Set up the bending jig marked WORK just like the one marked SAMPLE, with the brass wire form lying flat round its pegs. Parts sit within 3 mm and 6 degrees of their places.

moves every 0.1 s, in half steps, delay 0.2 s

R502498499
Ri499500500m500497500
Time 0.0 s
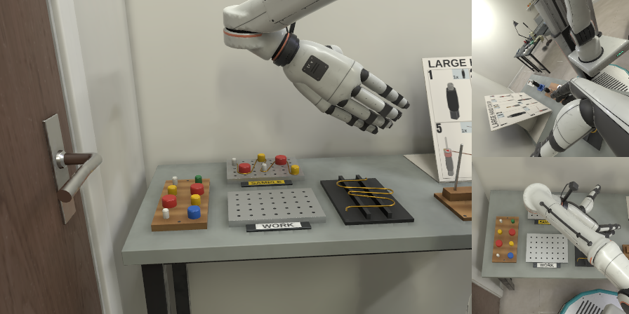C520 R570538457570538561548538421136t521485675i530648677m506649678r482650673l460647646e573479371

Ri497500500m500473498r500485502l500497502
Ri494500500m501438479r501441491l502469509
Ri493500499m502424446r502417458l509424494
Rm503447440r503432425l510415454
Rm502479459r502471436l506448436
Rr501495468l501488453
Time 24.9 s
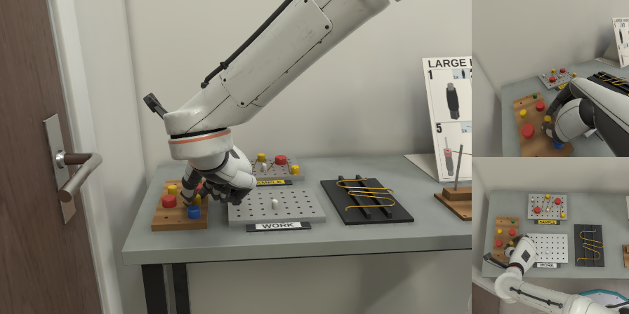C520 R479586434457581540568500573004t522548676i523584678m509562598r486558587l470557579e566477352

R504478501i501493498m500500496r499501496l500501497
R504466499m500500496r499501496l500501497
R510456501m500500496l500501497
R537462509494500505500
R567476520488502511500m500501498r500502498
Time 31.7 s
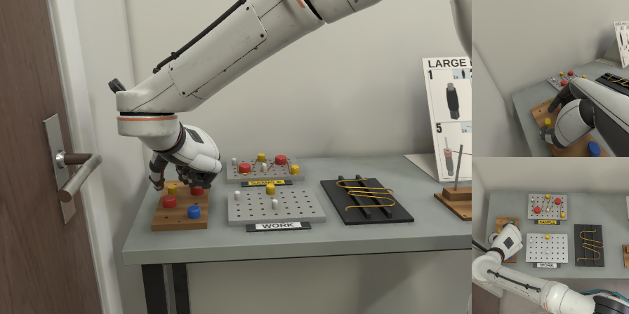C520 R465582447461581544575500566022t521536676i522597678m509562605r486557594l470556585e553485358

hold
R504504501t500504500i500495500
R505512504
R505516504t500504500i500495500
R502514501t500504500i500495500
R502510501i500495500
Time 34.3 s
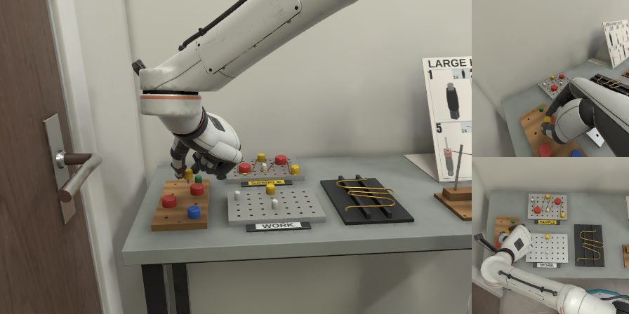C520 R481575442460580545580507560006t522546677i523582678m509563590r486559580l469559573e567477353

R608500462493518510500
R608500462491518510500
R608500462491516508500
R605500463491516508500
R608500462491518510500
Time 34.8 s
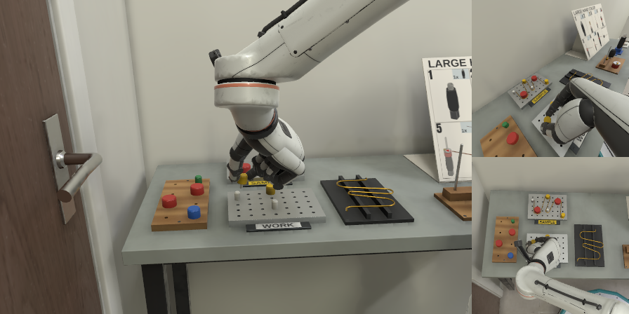C520 R510575431458578546586519547006t522546677i523582678m509564589r486560580l469559573e589469344

R608500462493518510500
R600504466493518508500
R575516475494514505500
R551530482495510503500
R526534491
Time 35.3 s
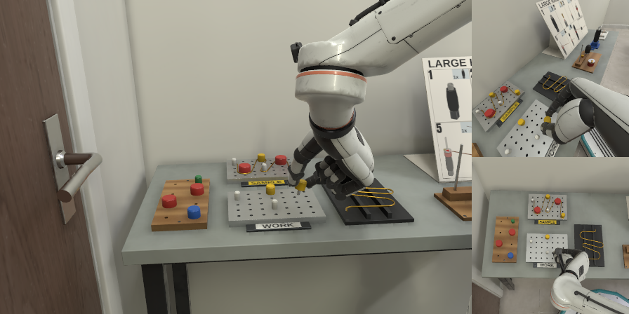C520 R536576422457576548590530533006t522546677i523582678m509564589r486560580l469559573e612469332

R509530499
R500516500
R500506500
hold
hold
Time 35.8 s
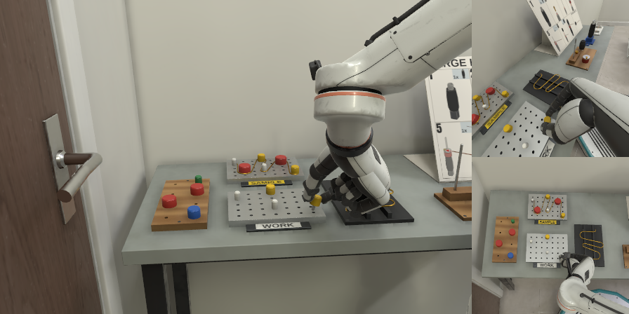C520 R539583421458577548590531530006t522546677i523582678m509564589r486560580l469559573e611469333

hold
R500504500
R500508500
R502508501
hold
R506502500
R506504502501500498500
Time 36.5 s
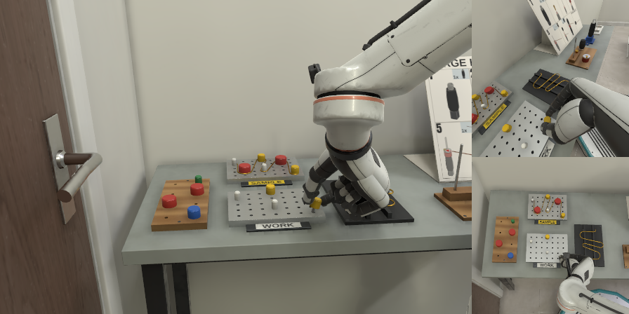C520 R539584421458577548590531530006t522546677i523582678m509564589r486560580l469559573e610469333

R500500500503500490500
R492500498506500481500
R489502496508500473500
R486504498511500472500
R487504496510500474500
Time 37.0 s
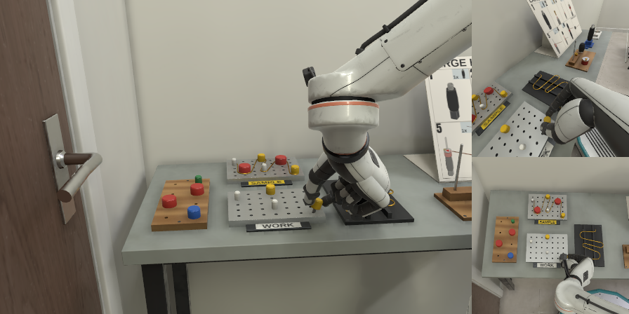C520 R539584420465579550593521531006t523546677i522582678m509564589r486560580l469559573e603468337

R489504496510500476500
R492504498507500485500
hold
R501500502500500500500
hold
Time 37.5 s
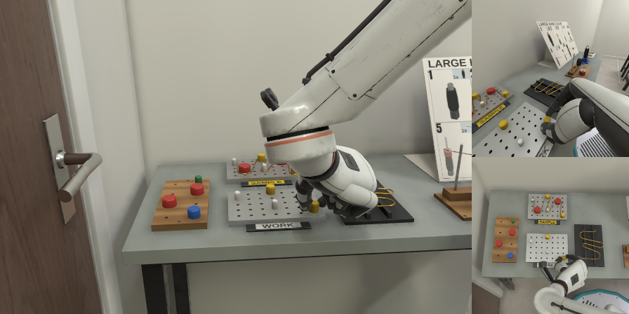C520 R537585420481581556595500532006t522546677i522582678m509564589r486560580l469559573e591469342

hold
hold
R501502498t500504499i500496499
R500504500t501500500i500499500
Rt500499500i500501500
R502500501t500498500i500502500
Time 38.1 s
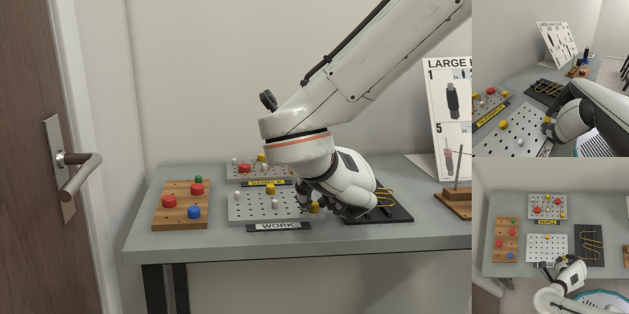C520 R537586420481581556595500532007t522546677i522583678m509564589r486560580l469559573e591469342

R502496501t500498500
R500490500t500497500i500503500
R500470500t500493500i499510500m500497504r500499502l501498503
R495454503t500488500i499515500m500499505r500497509l501497505
R466454517500494500500t500489500i499514500m499499511l501497507
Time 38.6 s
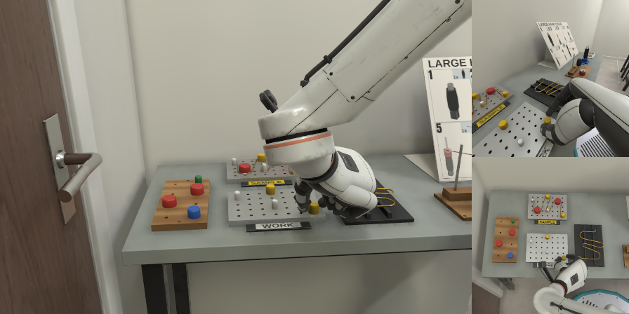C520 R537584420481581556595500532012t522542677i523586678m509564589r486560580l469559573e593469341

R436466533500490500500t499495500m499501507r500499504
R414482543500486500500m500500504r500500503
R407494545502484501500m500500503r500500503l500500502
R404500546502482501500m500500503l500500502
R404500546502482501500m500500503r500500503l501500502
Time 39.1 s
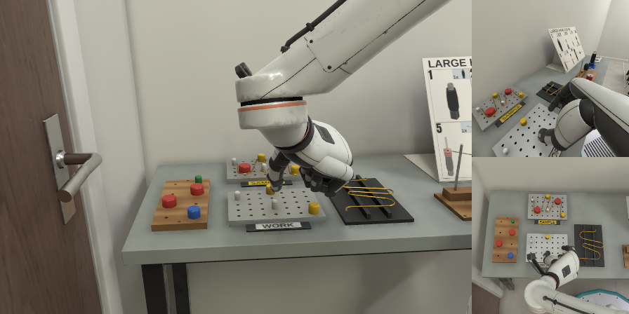C520 R522575427477581553592500540030t521531677i521602679m509562599r486557589l470556580e585470345

R402498547501480502500m500500503r500500503l501500503
R402498547501480502500m500500503
R404498546501482502500
R412500542501482502500
R429508535501484502500m500500501
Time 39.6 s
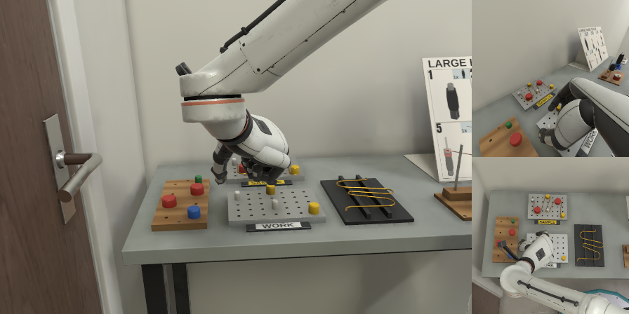C520 R494576440469581549584499554030t521531677i521602679m509562604r486557594l470556584e569475352

R446518527501488502500
R471524514
R491524503
R498516499
hold
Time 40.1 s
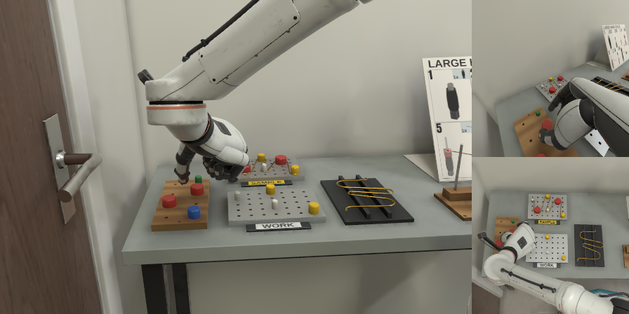C520 R479580447464581546579500561030t521531677i521602679m509562605r486557594l470556584e560480357

R502500499
hold
hold
R504506501t500504500i500495500
R506512502t500506500i500493500
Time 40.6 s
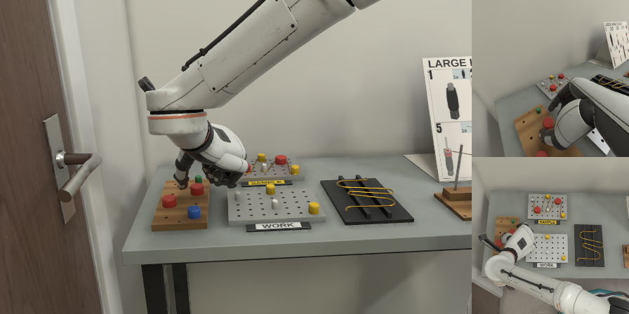C520 R479582447464581546579500562030t521531677i521602679m509562605r486557594l470556584e560481357

R504514501t500506500i500493500
R502512501t500505500i500493500
R502510501t500505500i500493500
R502506501t500505500i500493500
Rt500505500i500492500
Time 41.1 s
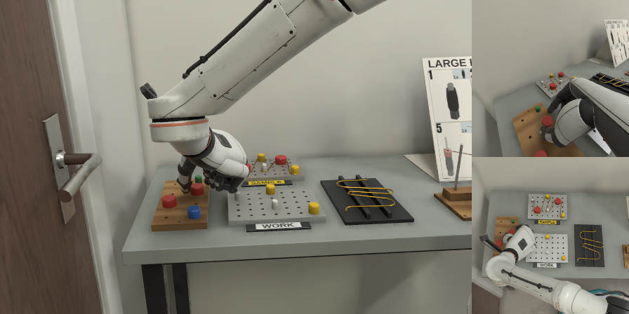C520 R479585448464581546579500562018t521538677i522593679m509562605r486557594l470556584e558482358

Rt500500499i501492499
Rt500504499i501495498
R502500499t500509498i501493497m500500496r500500496l500500497
Rt501511498l501500496
Ri501493498m500500495r500500496l501501496
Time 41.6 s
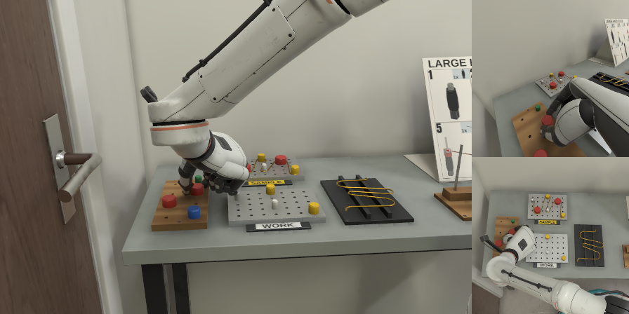C520 R479586448464581546579500562014t521539677i522587678m509562605r486557594l470556584e558482358

Rt500508498i501492498m500500495r500500496l501501496
Rr500500496
R502494501m500500496r500501496l500501497
R502488501m500500496r500501496l500501497
R502482501
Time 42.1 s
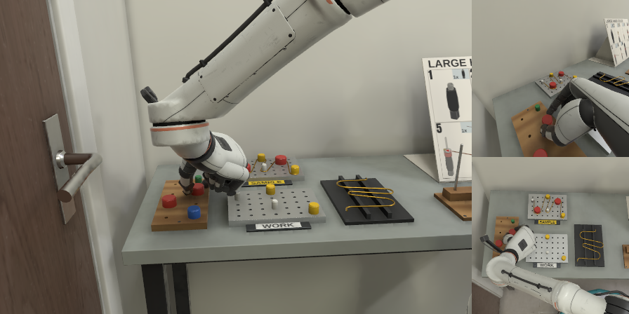C520 R479586447464581546579500562013t521541677i522587678m509562598r486557586l470557578e558482358

R504478499t501508498m500500496r499501496l500501497
R505464497m500500496l500501497
R512452493498498501500
R538460478494494506500m500501497r500502498l500501499
R566480462488490513500
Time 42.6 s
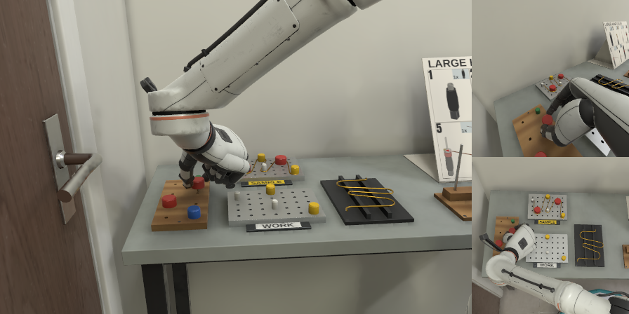C520 R480579447463581546578500562013t521541677i522587678m510563592r486559581l469559573e563479356

R584492450484488518500
R589496448482488518500
R587498447483488516500
R582502452483488516500
R559516464486490510500
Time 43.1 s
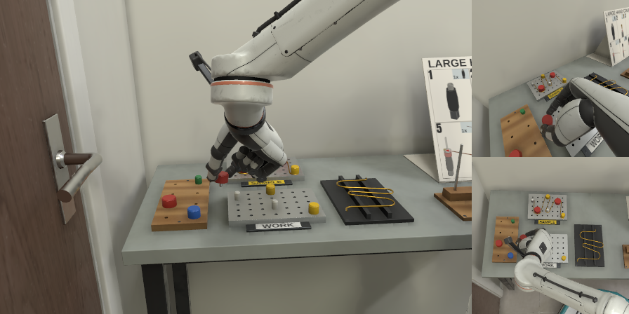C520 R498575435448579532571519568013t521541677i522587678m510564589r486560580l469559572e591469344

R536530479493496504500
R515534492496498501500
R505526497
R500514500
R500504500
